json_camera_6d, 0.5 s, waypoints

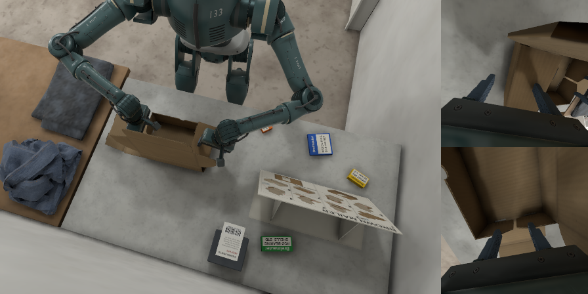R -292 -63 1156, 2 33 94, -25 92 -32, 56. L -35 1 1114, -29 24 93, -93 -32 -20, 80. Base. Camera 1951, -2 -33 -94
{"right": {"position": [-0.292, -0.063, 1.156], "rotation": [0.969, 0.228, -0.097, -0.247, 0.916, -0.316], "gripper": 0.056}, "left": {"position": [-0.035, 0.001, 1.114], "rotation": [-0.249, 0.916, -0.313, -0.925, -0.321, -0.203], "gripper": 0.080}, "base": [0.000, 0.000, 0.000]}

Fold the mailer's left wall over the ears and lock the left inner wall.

{"right": {"position": [-0.293, -0.063, 1.162], "rotation": [0.969, 0.230, -0.094, -0.248, 0.917, -0.312], "gripper": 0.056}, "left": {"position": [-0.060, 0.000, 1.127], "rotation": [-0.249, 0.916, -0.315, -0.924, -0.322, -0.206], "gripper": 0.057}, "base": [0.000, 0.000, 0.000]}
